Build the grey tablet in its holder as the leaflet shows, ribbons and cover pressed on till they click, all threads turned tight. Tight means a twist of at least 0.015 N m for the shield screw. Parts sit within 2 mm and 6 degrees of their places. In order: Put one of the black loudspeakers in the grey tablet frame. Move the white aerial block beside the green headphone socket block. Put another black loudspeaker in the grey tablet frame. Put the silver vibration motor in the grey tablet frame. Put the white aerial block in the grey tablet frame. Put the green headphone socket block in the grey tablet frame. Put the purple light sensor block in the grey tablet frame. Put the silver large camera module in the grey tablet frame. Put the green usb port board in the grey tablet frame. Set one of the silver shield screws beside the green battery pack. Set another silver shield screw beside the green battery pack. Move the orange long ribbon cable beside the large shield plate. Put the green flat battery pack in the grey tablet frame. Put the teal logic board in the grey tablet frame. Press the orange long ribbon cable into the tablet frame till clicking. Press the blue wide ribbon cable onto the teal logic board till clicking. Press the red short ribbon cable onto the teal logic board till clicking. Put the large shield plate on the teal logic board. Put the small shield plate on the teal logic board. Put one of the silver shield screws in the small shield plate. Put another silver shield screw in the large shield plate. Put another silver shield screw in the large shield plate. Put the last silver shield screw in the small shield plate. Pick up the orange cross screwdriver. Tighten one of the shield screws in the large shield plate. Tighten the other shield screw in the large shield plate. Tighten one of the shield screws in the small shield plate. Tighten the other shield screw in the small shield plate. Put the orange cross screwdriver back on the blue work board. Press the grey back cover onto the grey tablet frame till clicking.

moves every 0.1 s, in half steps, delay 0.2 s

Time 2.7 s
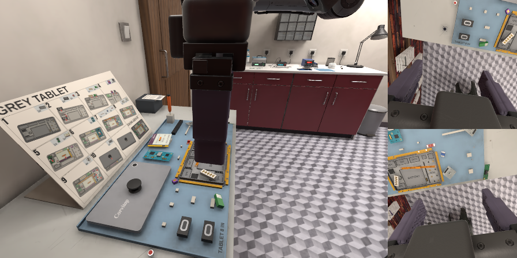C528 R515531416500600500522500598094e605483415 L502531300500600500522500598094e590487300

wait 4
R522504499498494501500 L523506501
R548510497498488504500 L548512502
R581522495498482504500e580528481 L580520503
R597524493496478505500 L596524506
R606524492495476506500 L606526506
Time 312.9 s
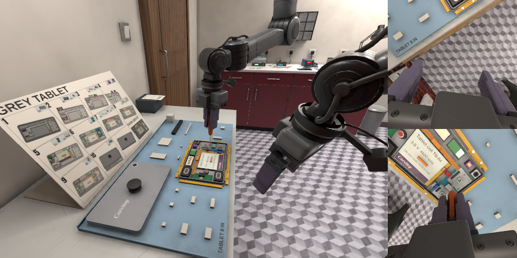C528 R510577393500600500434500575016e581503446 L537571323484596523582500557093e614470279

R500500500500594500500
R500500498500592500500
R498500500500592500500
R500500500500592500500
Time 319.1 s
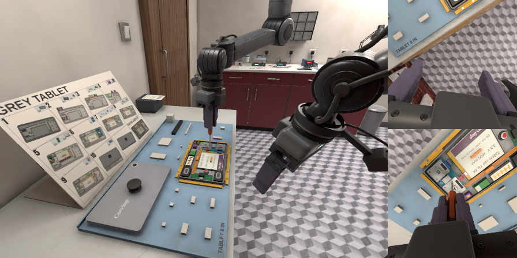C528 R510577393500600500426500433016e577503449 L537571323484596523582500557093e614470279

R500502500500596500500
R500502500500596502500
R500502500500594502500
R500500498500594500500
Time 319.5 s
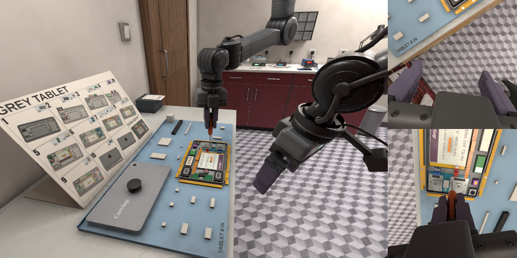C528 R510577393501600500400501500016e580503447 L537571323484596523582500557093e614470279

R498500498498594500500
R498500498498594502500
R500500500500594500500
R498500500500594500500
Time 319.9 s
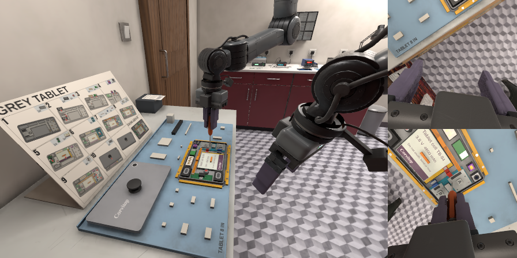C528 R510577393500600500425500566016e581503445 L537571323484596523582500557093e614470279

R500500500500592500500e499502470
R500500500500580500500
R500500498500564500500
R500500500500534500500
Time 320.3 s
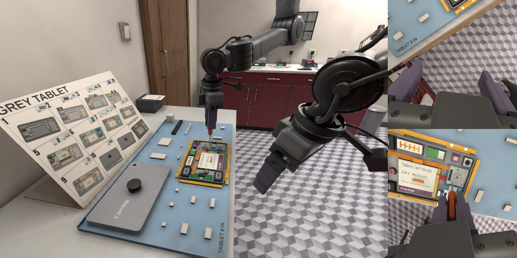C528 R510577393500600500486500599016e582503440 L537571323484596523582500557093e614470279

R500500500498510500500
hold
hold
R500500498500518500500
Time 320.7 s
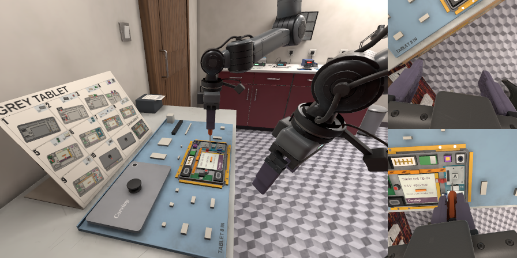C528 R510577393500600500509500600016e582503437 L537571323484596523582500557093e614470279

R500502500500542500500
R498502500500564500500
R498502500500582500500
R500502500500590500500
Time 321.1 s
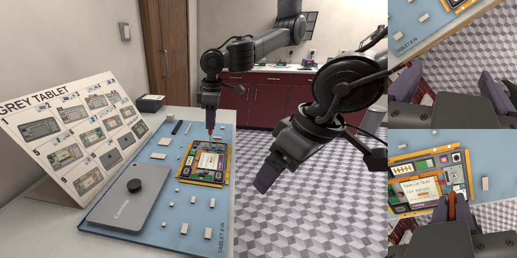C528 R510577393500600500530500596016e582503436 L537571323484596523582500557093e614470279

R500500500498592500500
R500500498498592502500
R502502498500590500509e512486437
R500500498498580500500e506490459
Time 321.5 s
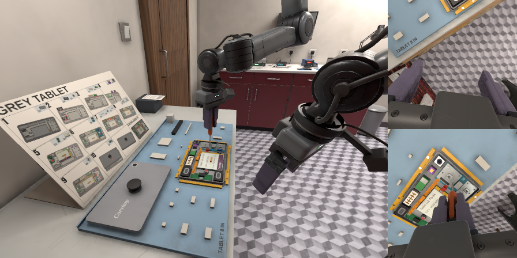C528 R510577393500600500583500556016e582503426 L537571323484596523582500557093e614470279

R500500500498564500500e507496483
R500500498500536502500
R500500498500512502509
hold
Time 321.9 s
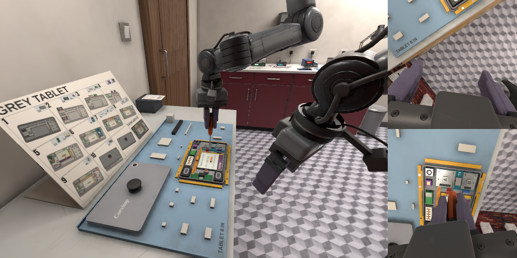C528 R510577393500600500600500506017e583501417 L537571323484596523582500557093e614470279

R498500500
hold
hold
R498500500500526500500e500500504
R500500500500552500500e500500502
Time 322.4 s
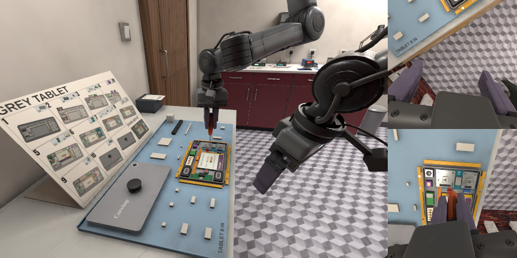C528 R510577393500600500600500504017e584501416 L537571323484596523582500557093e614470279

R500500500500562502500e502500502
R498500498500550502500e501504516
R498496500500492500500e492510551
R498494500498430500500e490514573
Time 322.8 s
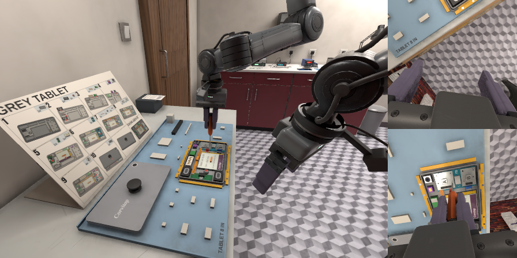C528 R510577393500600500596500472017e583501417 L537571323484596523582500557093e614470279

R500492502498402500500
R504490500500398500500
R504490498500398500500
R508494497498398500500
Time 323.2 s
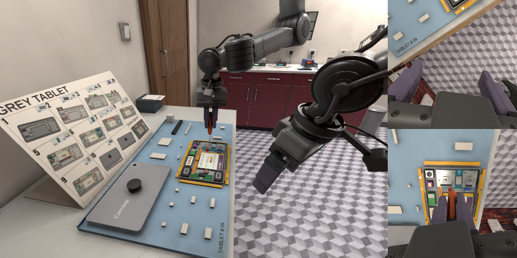C528 R510576393500600500600500508016e581504431 L537571323484596523582500557093e614470279

R512496497498398500500
R514498497500400500500
R512500497500400500500
R512500497500400500500
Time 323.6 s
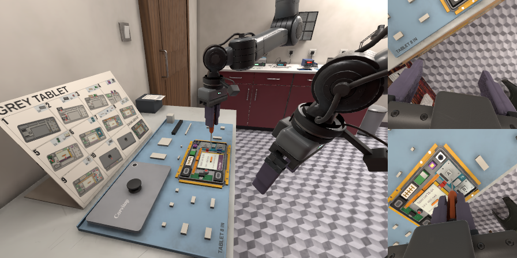C528 R512575393500600500565500576016e582503442 L537571323484596523582500557093e614470279

R514498497500398500500
R512498499500398500500
R510500499500400498500
R510502497500400498500
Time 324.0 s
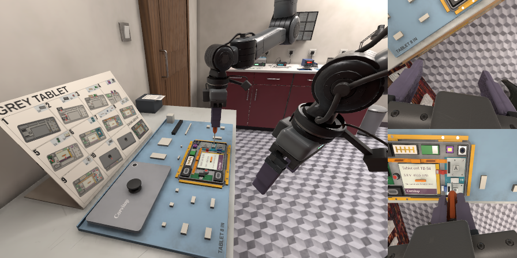C528 R515574392499600500492500600016e583502448 L537571323484596523582500557093e614470279

R508504497500398500500
R504504500500406500500
R502502500500444500500
R502500498498482500500
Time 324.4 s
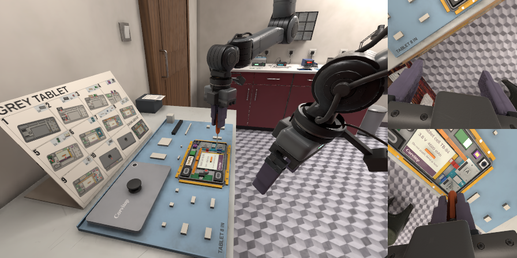C528 R517575392500600500424500565016e582502452 L537571323484596523582500557093e614470279

hold
R500500500500500500500
R498500500500496500508
R498504500500470500500
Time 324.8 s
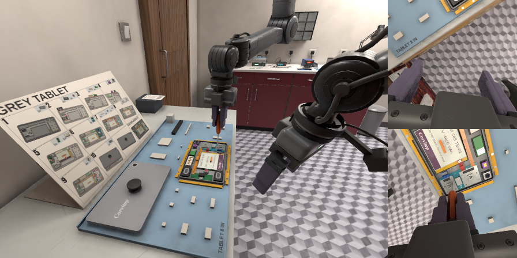C528 R517575392500600499410500544016e583502452 L537571323484596523582500557093e614470279

R502508500502450500500
R500508500502480500500
R500506500500528498500
R502504500498566500500
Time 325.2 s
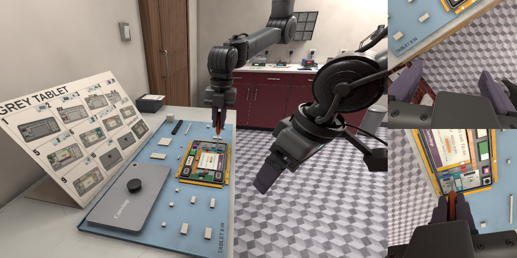C528 R517576392500600500403500524016e581502453 L537571323484596523582500557093e614470279

R502504500500588500500
R502502502500596498500
R502502500500598498500
R502502498500600500508
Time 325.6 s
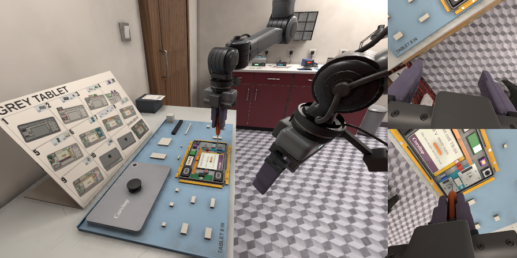C528 R517576392500600500421500561016e582502451 L537571323484596523582500557093e614470279

R502502498500598500500
R502502500500598500500
R502502500500598500500
R500502500500598500500
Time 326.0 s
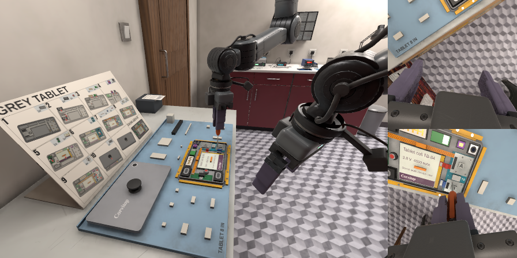C528 R517577392500600500484500599016e584502448 L537571323484596523582500557093e614470279

R500502500500598500500
R500500500500596500500
R500500498500596500500
R500500498498596500500
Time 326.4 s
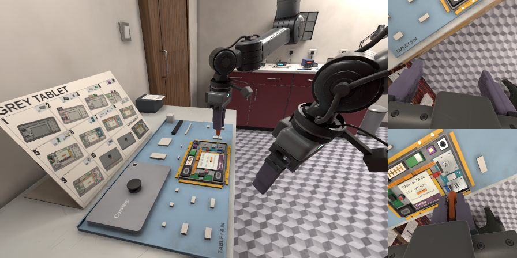C528 R517577392500600500555500583016e584503443 L537571323484596523582500557093e614470279

R500500498498594500500
R500500498500582500500
R500500498500566500500
R500500500500536500500
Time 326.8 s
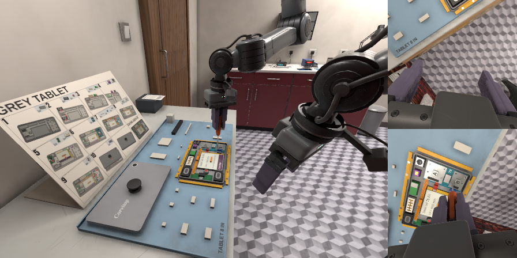C528 R517577392500600500597500524016e586503433 L537571323484596523582500557093e614470279

hold
R500500500498500500500
hold
hold
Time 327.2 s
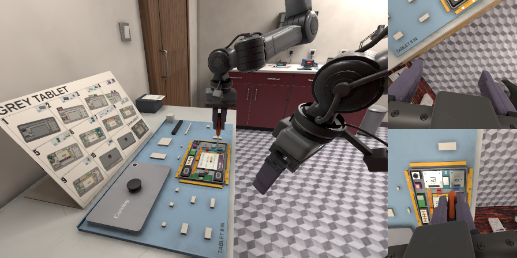C528 R517577392500600500600500493016e587502427 L537571323484596523582500557093e614470279

hold
R500494500500480500500
R500488500500458500500
R498492500500428500500
